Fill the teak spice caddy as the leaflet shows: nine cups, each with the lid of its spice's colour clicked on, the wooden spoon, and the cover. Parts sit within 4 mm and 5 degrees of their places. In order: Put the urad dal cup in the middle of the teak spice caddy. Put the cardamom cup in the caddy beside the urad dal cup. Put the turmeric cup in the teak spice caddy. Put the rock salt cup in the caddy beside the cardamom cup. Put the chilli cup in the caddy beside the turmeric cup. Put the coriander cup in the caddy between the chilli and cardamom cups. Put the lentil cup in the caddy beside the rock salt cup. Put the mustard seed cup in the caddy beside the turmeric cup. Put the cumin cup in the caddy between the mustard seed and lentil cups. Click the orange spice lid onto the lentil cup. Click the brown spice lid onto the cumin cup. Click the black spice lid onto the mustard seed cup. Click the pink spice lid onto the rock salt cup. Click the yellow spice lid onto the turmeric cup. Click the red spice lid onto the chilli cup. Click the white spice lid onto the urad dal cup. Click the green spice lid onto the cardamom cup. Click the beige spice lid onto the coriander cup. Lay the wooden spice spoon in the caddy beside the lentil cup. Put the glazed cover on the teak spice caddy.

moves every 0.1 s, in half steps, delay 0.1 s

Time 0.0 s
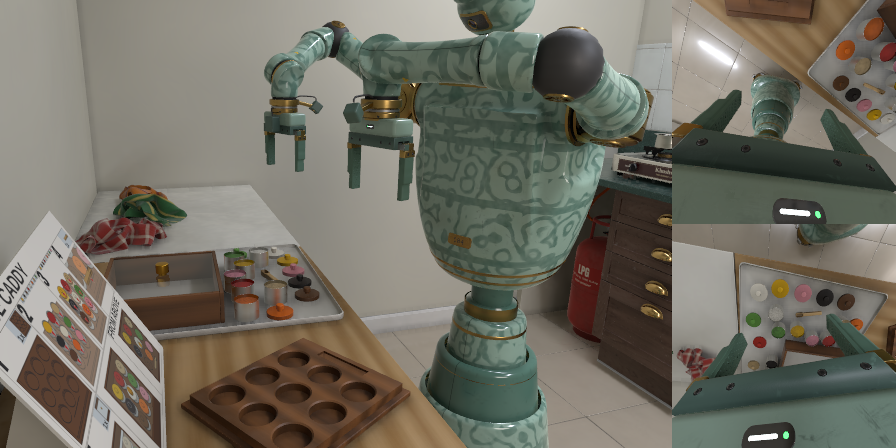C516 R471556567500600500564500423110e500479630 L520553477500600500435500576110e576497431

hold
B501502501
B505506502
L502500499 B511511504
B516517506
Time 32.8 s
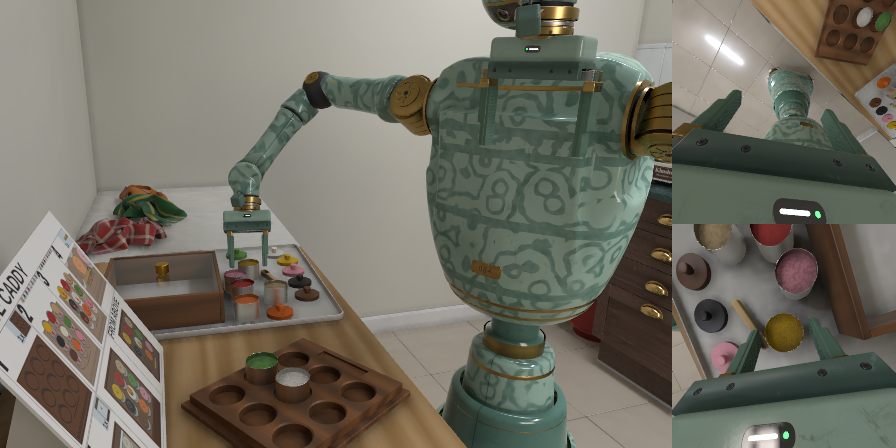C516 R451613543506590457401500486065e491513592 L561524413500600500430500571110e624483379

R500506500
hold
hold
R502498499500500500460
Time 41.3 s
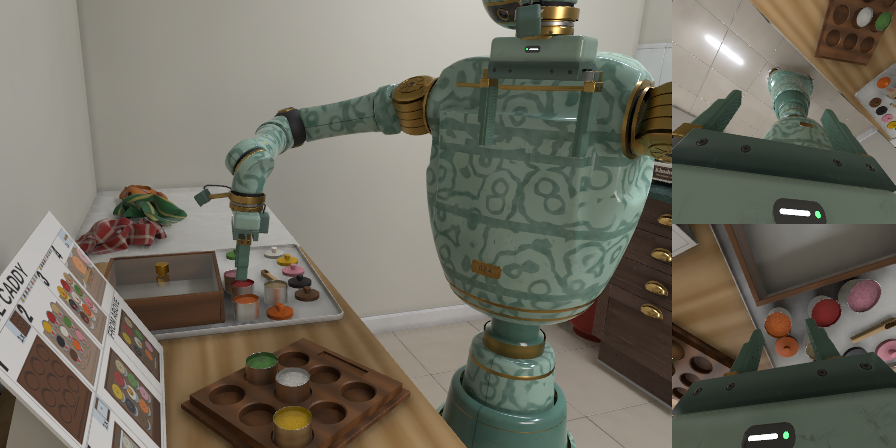C516 R454597497491600498483500599058e476532568 L561524413500600500430500571110e624483379

R471502599502538490500
R473504589502532490500
R478506573501526493500
R484510554500518496500
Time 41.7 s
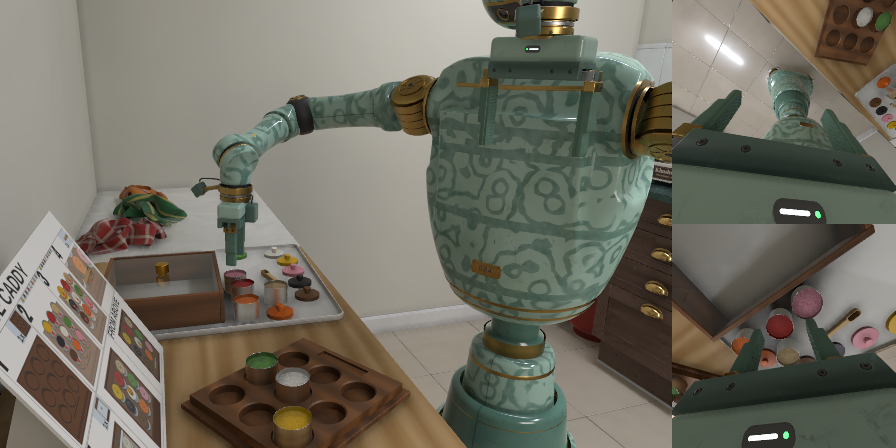C516 R448598517498600500510500599058e481525580 L561524413500600500430500571110e624483379

R490510537501512497500
R497508520
R499502507500502500500
hold
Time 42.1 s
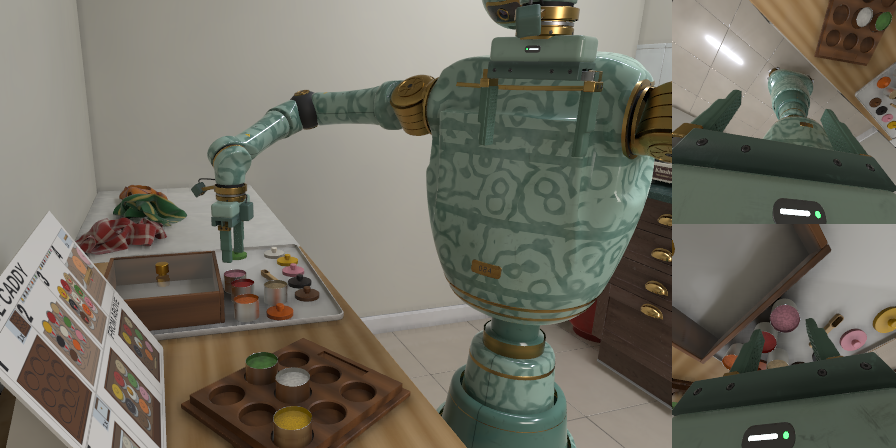C516 R446600526500600500520500598058e483523583 L561524413500600500430500571110e624483379

hold
R502512499
R504528498
R506542499
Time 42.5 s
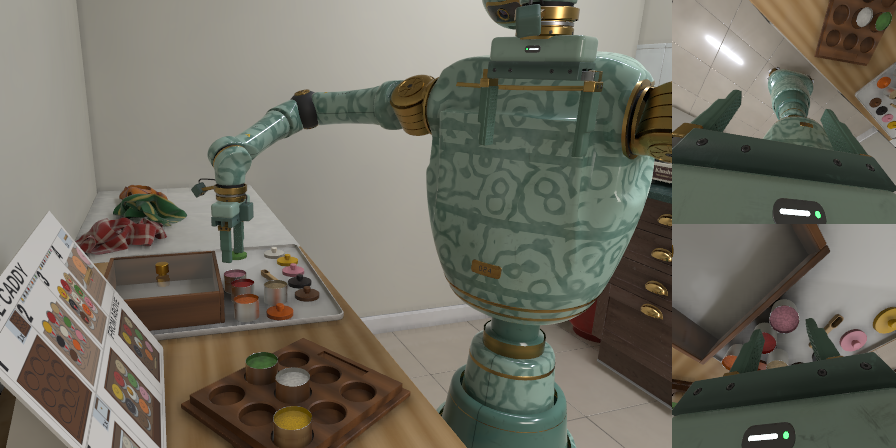C516 R446600526500600500520500598058e483523583 L561524413500600500430500571110e624483379

R506546499
R504544500
R503540501
R502530499
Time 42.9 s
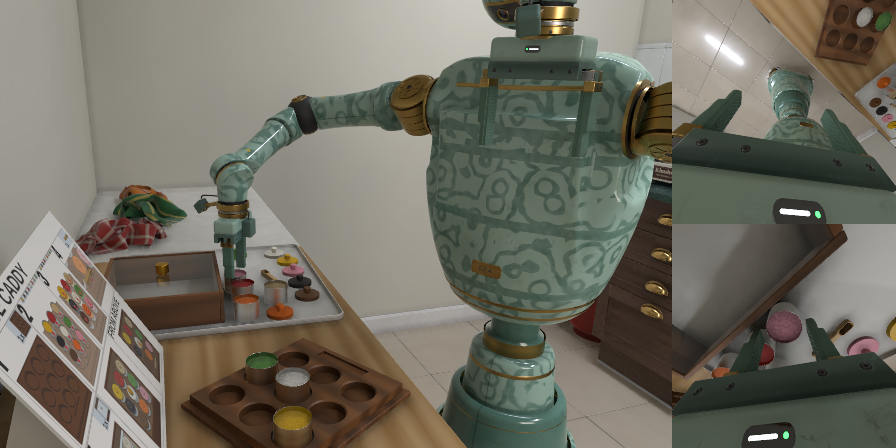C516 R447610526500600500520500598058e482526581 L561524413500600500430500571110e624483379

R502522499
R500512500
R500508500
hold
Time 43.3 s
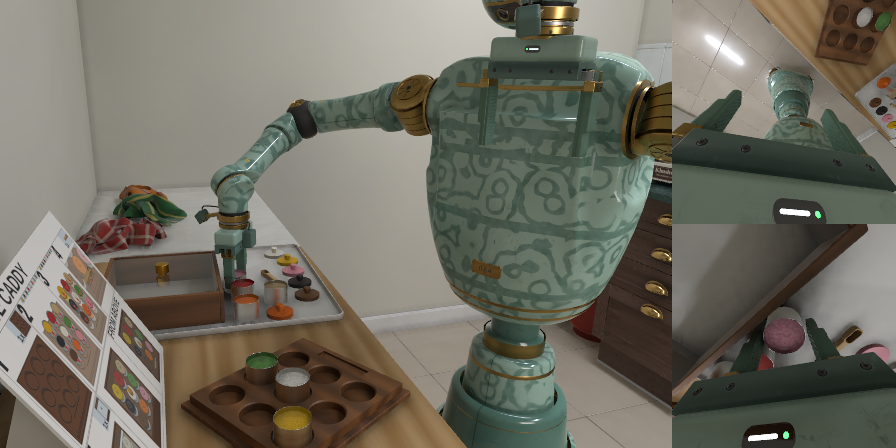C516 R447615526500600500520500598058e482529580 L561524413500600500430500571110e624483379

hold
R500498500500500500460
R501498502500500500460
R502498499500500500460
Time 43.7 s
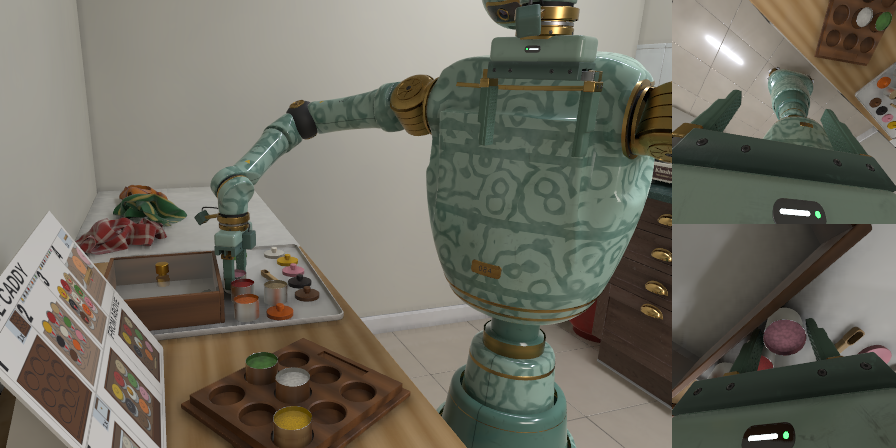C516 R447615526500600500520500598049e482529580 L561524413500600500430500571110e624483379

R502500499500500500490
R500496500500500500490
R501478502500500500490
R500456500
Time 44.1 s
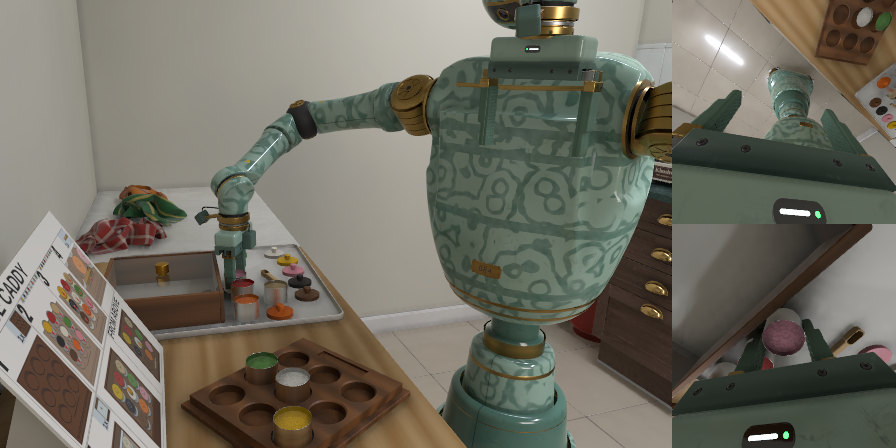C516 R447615525500600500520500598049e482529580 L561524413500600500430500571110e624483379

R503432496500494500500
R505418488500486500500
R518422461500478500500
R533438430500474500500
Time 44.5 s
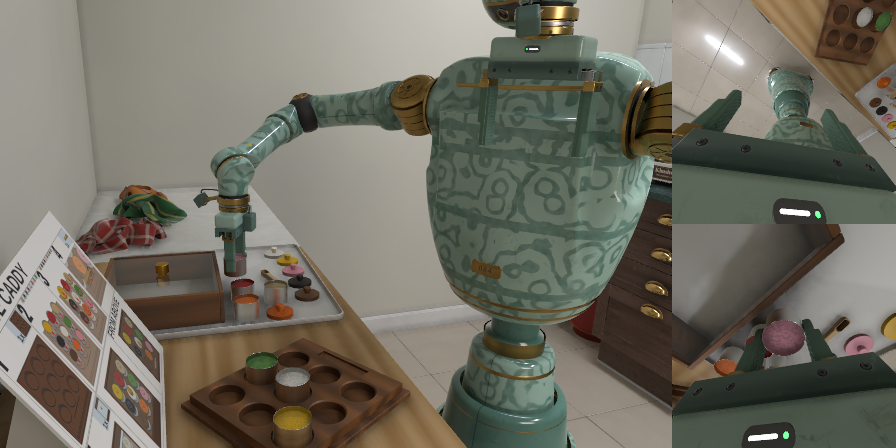C516 R447603524500600500516500599049e483524582 L561524413500600500430500571110e624483379

R543462407500472500500
R547482400500472500500
R548494395500472500500
R549498397500472500500
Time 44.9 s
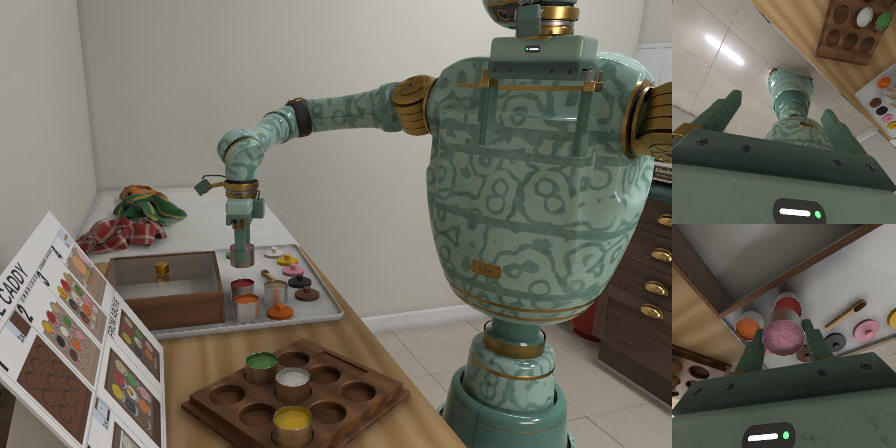C516 R455594507500600500496500600049e479528575 L561524413500600500430500571110e624483379

R549500397500472500500
R549498397499472498500
R549498397497472499500
R549498397498472501500
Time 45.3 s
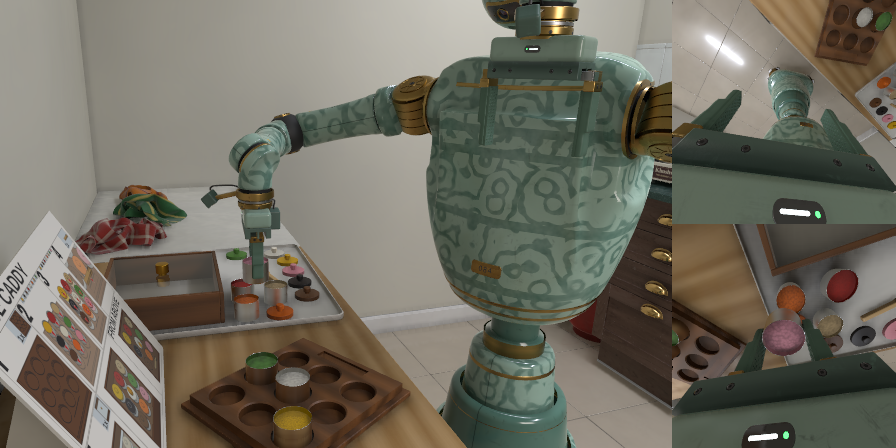C516 R467594483500600500473500596049e472537552 L561524413500600500430500571110e624483379

R551500396498472501500
R549504397500472500500
R548514399500472500500
R545526406498472501500
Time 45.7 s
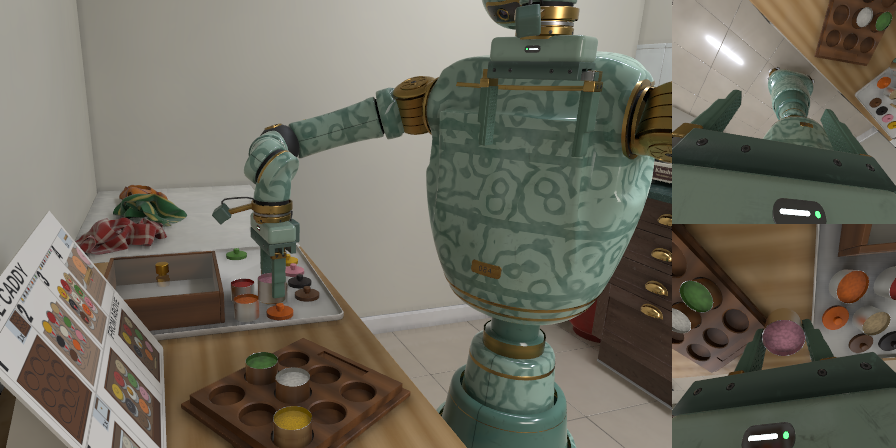C516 R477595462500600501454500589049e471541530 L561524413500600500430500571110e624483379

R538540423498476501500
R530546441498480501500
R520542460498486501500
R512532476497490499500
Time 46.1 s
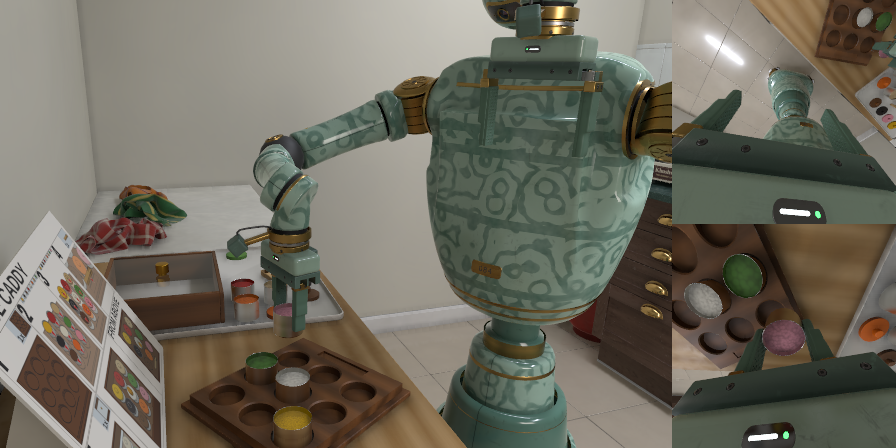C516 R484603446500600501440499580049e475545517 L561524413500600500430500571110e624483379

R506518490
hold
hold
hold
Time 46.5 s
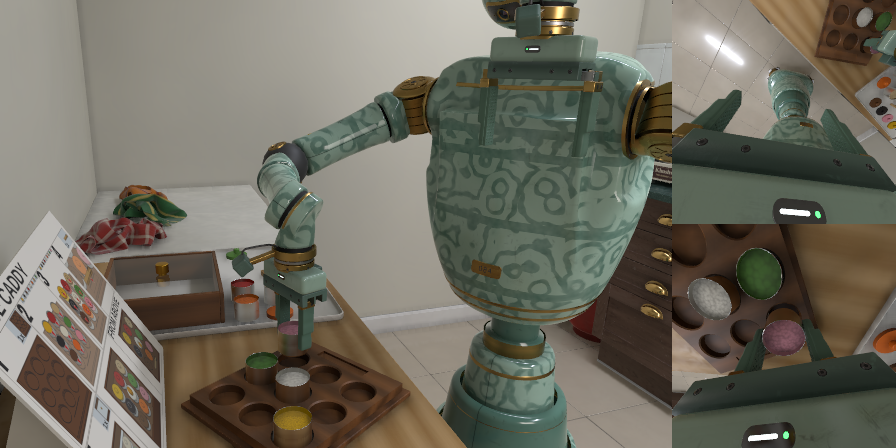C516 R485607444500600500438500578049e476547516 L561524413500600500430500571110e624483379

hold
R500510500
R501520502
R503524501
R503522501
